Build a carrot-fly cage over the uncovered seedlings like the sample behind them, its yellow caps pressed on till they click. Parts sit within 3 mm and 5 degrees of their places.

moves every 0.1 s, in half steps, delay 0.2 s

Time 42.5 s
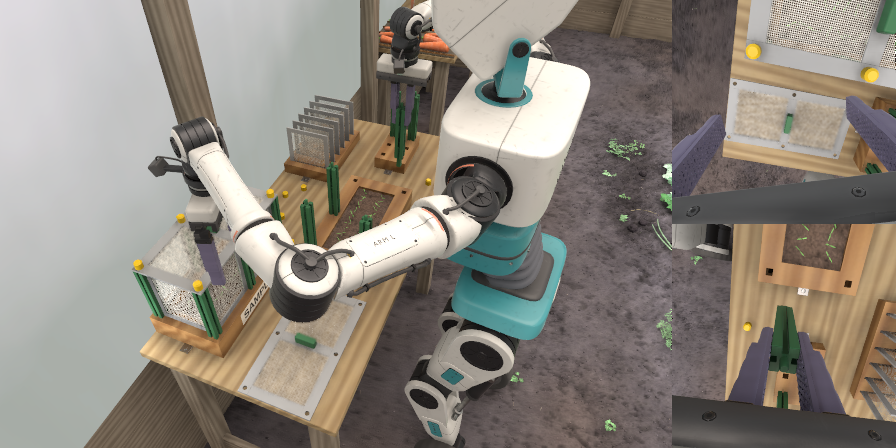C544 R537692541501600501409500541024e600623585 L440682420500600500508500600128e484633361

R466500371e386464442
R467502373e390470434
R468506377e399478426
R473518403e420492436
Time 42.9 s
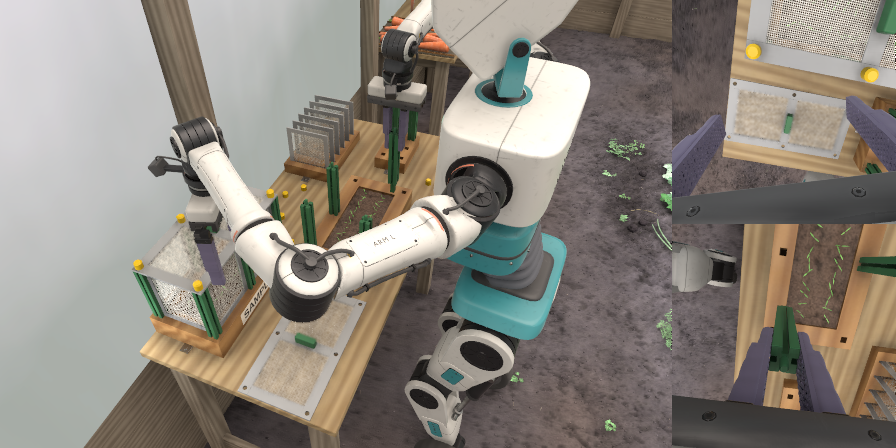C544 R530692513501600501409500541024e576614575 L440682420500600500508500600128e484633361

R484532444
R492532477
R498518494
R499504498
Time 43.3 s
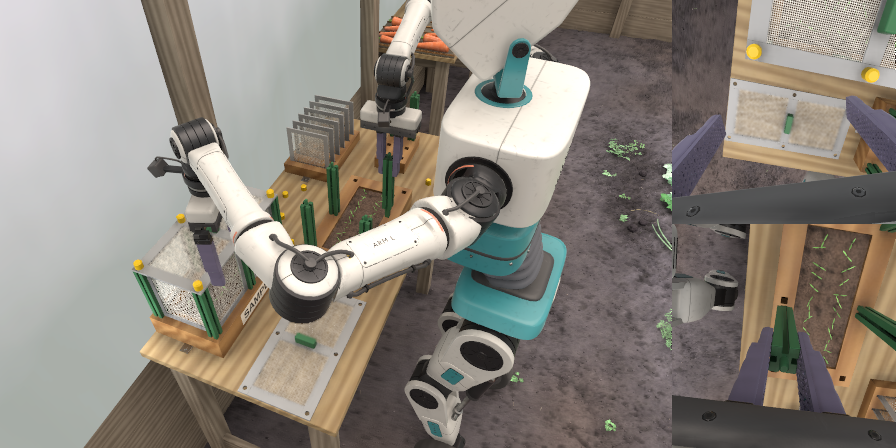C544 R525697496501600501409500541024e558612562 L440682420500600500508500600128e484633361

hold
hold
hold
R499512498
R498524494
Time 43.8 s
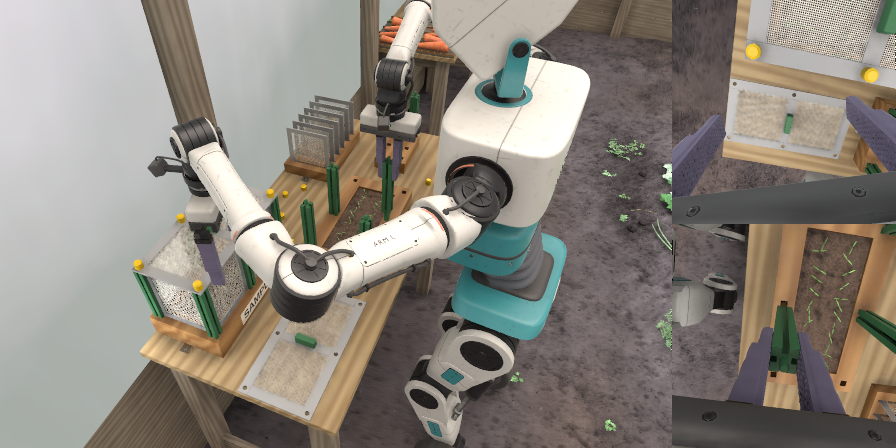C544 R525699496500600500409500541024e557613561 L440682420500600500508500600128e484633361

R497526495
R499522498
R500528500
R502534499
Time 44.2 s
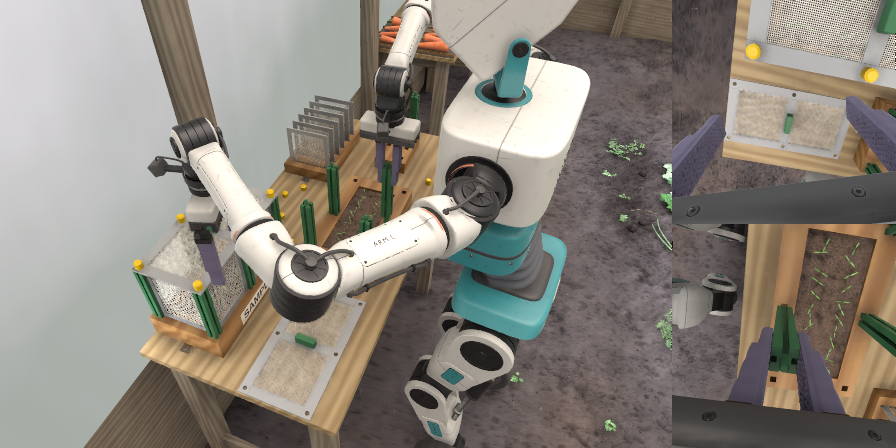C544 R525703495500600500409500541024e555615561 L440682420500600500508500600128e484633361

R500536500
R500534500
R500522500
hold
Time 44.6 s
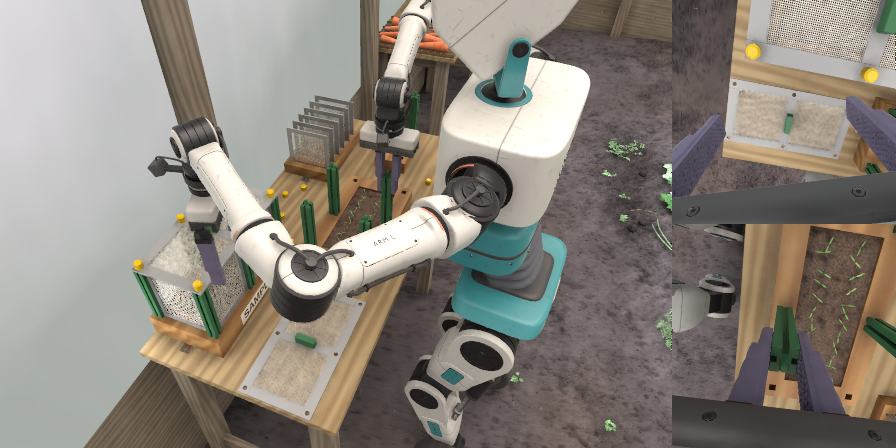C544 R525710495500600500409500541024e553619560 L440682420500600500508500600128e484633361

hold
R500502500500500500514
hold
hold
hold
